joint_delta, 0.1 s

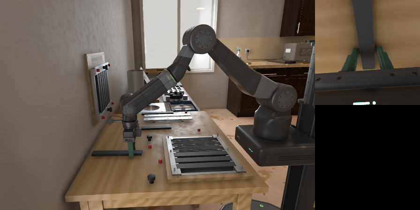R joints -9 63 61 0 56 12, 696 31 13, 0 0 -100, -5 -100 0, 40. Torso joints 459. Base. Camera 591 824 464, -2 -96 -29, -100 3 -3

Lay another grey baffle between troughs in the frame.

R500500500500500500460 B500500500
